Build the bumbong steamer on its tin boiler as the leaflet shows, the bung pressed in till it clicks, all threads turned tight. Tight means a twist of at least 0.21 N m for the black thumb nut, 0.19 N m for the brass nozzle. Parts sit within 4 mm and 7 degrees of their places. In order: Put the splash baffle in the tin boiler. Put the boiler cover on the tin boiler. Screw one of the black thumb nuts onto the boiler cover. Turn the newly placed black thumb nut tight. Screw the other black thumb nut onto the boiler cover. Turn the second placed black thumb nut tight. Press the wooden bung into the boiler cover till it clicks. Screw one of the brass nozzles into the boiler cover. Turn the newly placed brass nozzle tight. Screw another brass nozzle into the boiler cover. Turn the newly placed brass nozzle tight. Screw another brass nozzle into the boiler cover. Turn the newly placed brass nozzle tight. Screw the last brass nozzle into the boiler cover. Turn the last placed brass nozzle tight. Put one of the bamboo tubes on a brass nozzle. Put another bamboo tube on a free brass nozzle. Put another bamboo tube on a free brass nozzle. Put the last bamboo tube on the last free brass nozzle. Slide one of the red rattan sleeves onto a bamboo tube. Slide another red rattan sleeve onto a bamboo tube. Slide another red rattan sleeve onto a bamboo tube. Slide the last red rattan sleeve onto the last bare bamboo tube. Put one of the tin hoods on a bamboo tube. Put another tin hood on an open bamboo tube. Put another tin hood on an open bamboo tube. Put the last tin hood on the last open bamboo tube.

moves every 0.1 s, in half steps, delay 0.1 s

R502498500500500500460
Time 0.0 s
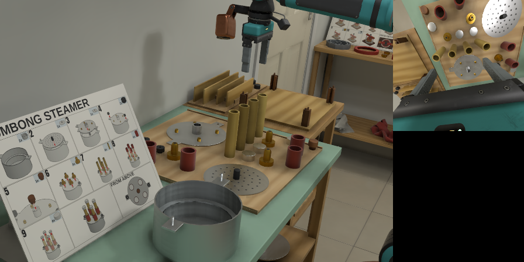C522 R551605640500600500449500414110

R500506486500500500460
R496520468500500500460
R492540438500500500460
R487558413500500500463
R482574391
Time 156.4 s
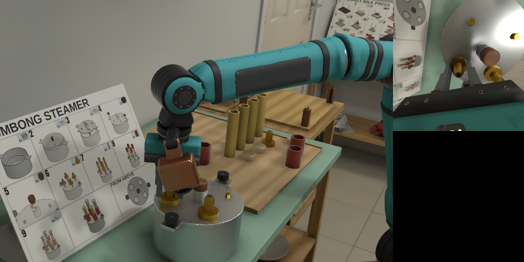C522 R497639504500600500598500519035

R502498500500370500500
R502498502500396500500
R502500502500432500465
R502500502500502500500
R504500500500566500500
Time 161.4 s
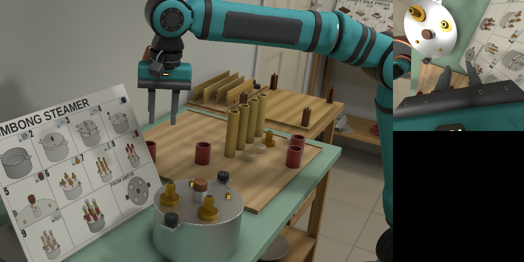C522 R489607535500600499403500477035

R463482640500392502500
R465482637500392502500
R465484635502390502500
R464486633502390502500
R464488633502390502500
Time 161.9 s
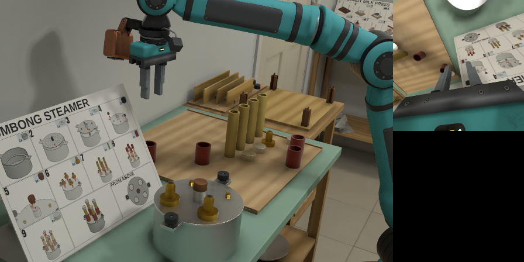C522 R480604565500600500452500412035

R463490638500390500500
R463492642500390500500
R461500642500392500500
R463516640500396502500
R466540631500400500500
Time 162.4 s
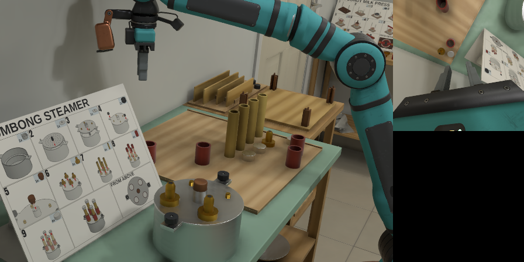C522 R471604595500600499533499406035

R472574614502406500500
R477604590502414500500
R487628558502426502500
R492638535500440500500
R498634516500464500500
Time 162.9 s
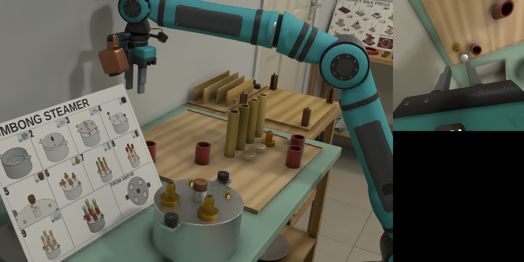C522 R466627614500600500583500444035

R501620506500484500500
R504600501
R504578500
R502558500
R502540500
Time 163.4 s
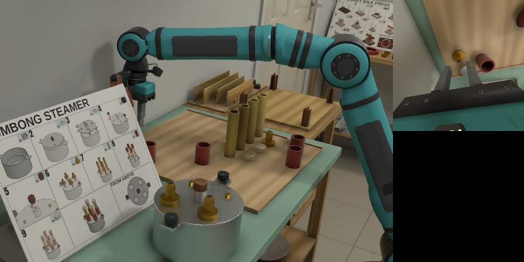C522 R466649615501600500586500450035

hold
hold
hold
hold
R502510500
R504524500
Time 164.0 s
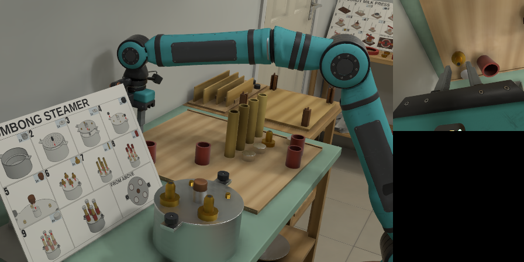C522 R466652615500600500586500450035

R504536500
R504534501
R502526502
R502516502
R502510500
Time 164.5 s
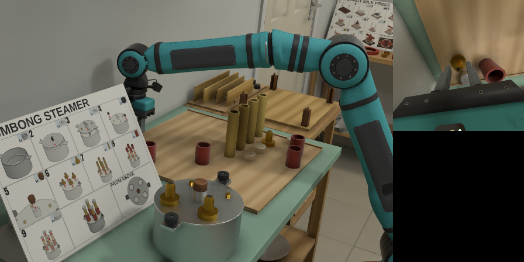C522 R466659615500600500586500450035

R502504500500500502465
hold
hold
R502496502500500500500
hold
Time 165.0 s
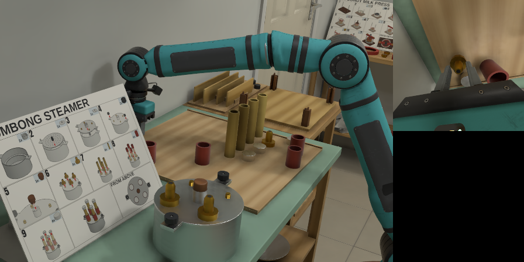C522 R466661615500600500586500450032

hold
R504494500
R504476501500496500500
R508452501500492500500
R516416500500482500500
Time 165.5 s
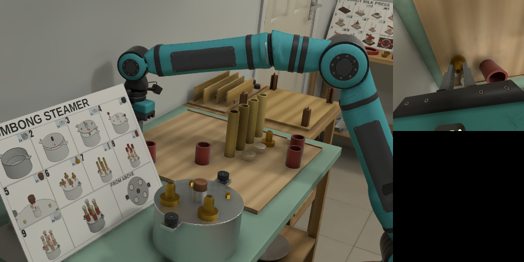C522 R467658615500600500587500452020

R526390497500470500500
R542370485500454500500
R561364468500444500500
R580378444500434500500
R595400422500426500500
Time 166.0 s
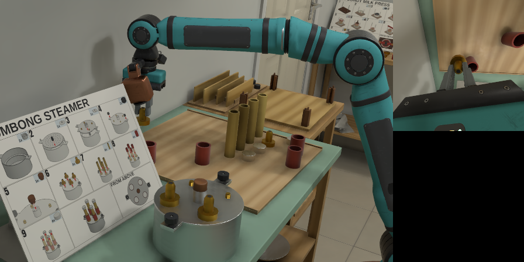C522 R476632610499600500599501484020

R605434402500420498500
R607462390500416498500
R606484378500412498500
R601496371498410498500
R592500366498408498500
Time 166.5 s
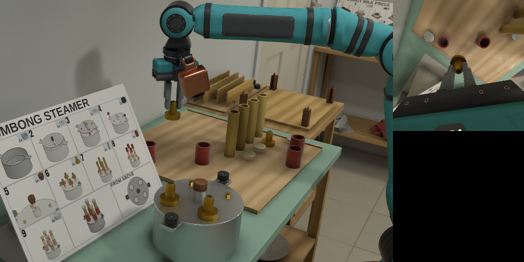C522 R499623585500600501588500547020

R583502361498408498500
R574502354500408500500
R568502350500410500500
R563502347500414500500
R558502348498420498500
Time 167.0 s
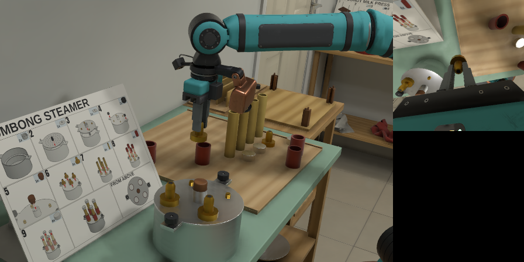C522 R514624553499600501537499593020

R556502348498426498500
R552502352498434498500
R550506365498444500500
R544512382498456500500
R537522407498468500500
